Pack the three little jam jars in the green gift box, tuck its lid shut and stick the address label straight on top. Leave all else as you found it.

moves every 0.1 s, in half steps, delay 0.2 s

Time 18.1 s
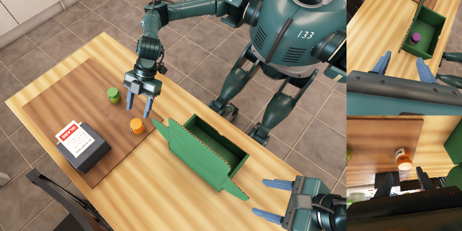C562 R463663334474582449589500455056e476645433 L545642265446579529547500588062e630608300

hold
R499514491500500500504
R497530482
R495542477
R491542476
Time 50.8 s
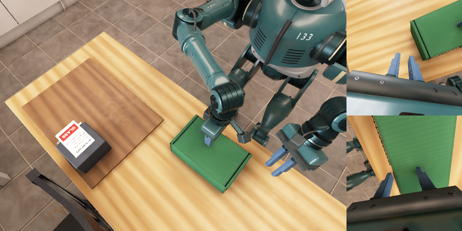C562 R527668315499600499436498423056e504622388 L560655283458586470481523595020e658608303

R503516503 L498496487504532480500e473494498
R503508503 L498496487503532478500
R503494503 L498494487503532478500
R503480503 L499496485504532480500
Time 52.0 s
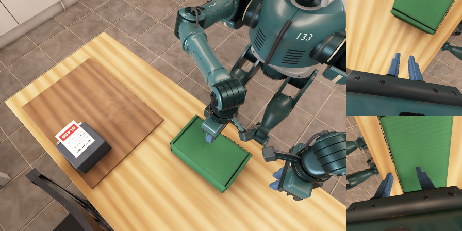C562 R527663316500600500436500423056e506619387 L559651275493600499555505583020e635607301

L501498492501516490500
L501498496500508494500
L501500498
hold
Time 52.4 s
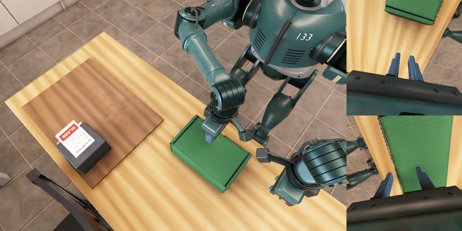C562 R527663316500600500436500423056e506619387 L560650273500600500564500577020e628607302

hold
hold
R482480503494496500474
R462464507487494500500
R433470512477490499500e446488558
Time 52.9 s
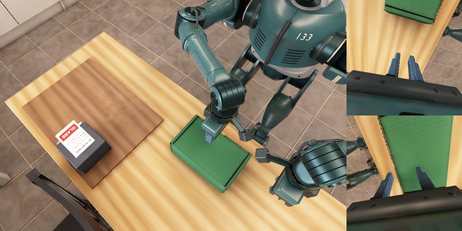C562 R526661316500600499437499422054e505619388 L560651273500600500564500577020e628607302

R410490518469486498500
R395498521465486497500
R395498521465488497500
R395496521465490499500
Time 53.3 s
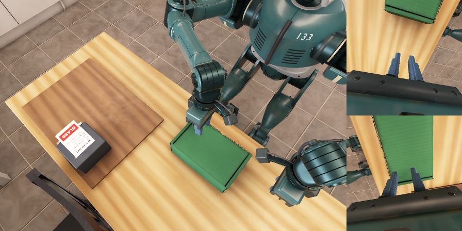C562 R511657319502598481443485419030e491619404 L560651273500600500563500577020e628607302

R393496520462492500500
R390496522463496503500
R390496522463498505500
R390496522463498509500
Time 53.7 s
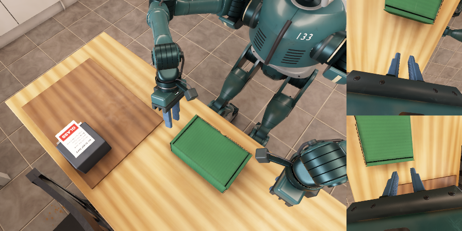C562 R488656323505589455448464423030e480627423 L560651273500600500563500577020e628607302

R388498523465500512500
R388500523467504517500
R386502522469506519500
R388506523472506522500
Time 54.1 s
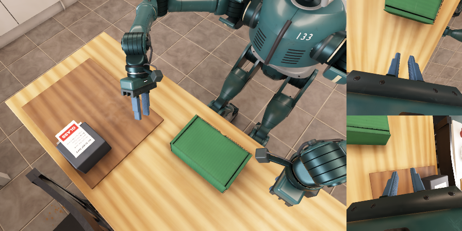C562 R464655327499574433452441435030e476635438 L560651273500600500563500577020e628607302

R388510523475508526500e497522535
R388512523478510529500e499520529
R388512523480512531500e500522519
R392512522483512532500
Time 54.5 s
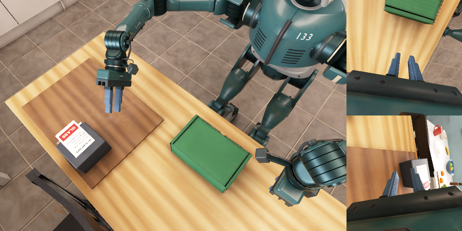C562 R440657332484557420462421451030e475641446 L560651273500600500563500577020e628607302

R401512521488512532500
R419510518491512529500
R441508513495510522500
R468502507
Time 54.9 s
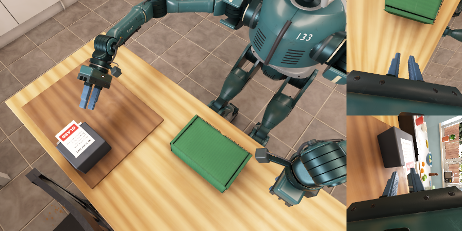C562 R415660337463540416480409465030e475646447 L560651273500600500563500577020e628607302

R489500501499502504500
R500500500
hold
R500500500
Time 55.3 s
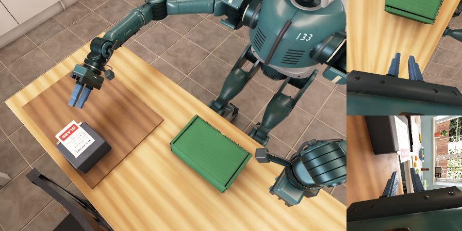C562 R411660338459537417484407466030e475647446 L560651273500600500563500577020e628607302

R500504494496500501500
R500508487490500505500
R500514481482500509500
R500516475477498512500
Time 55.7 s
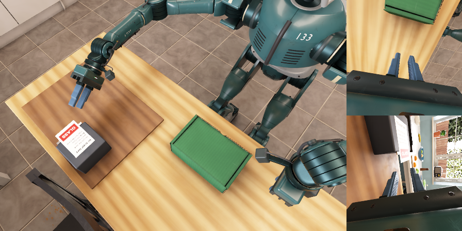C562 R411660337459535416485406468030e475648446 L560651273500600500563500577020e628607302

R497518470477498512500
R491516468480500510500
R489512467487502506500
R487508469
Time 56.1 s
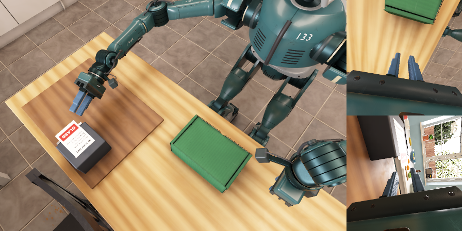C562 R411664331458518411492402483030e476656442 L560651273500600500563500577020e628607302

R486502470497500501500
R488502473
R492504485
R497502495
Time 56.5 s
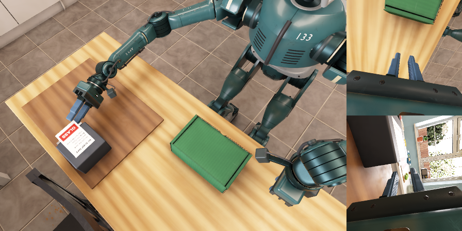C562 R408665325457513411494401488030e478661432 L560651273500600500563500577020e628607302

hold
hold
R500500500500500500470
hold
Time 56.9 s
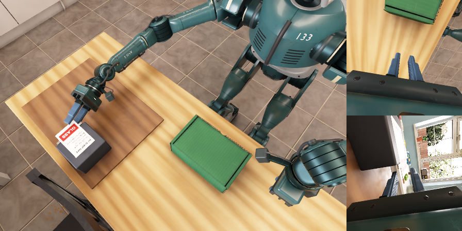C562 R407665323457513411494401488030e479661431 L560651273500600500563500577020e628607302

hold
hold
hold
hold
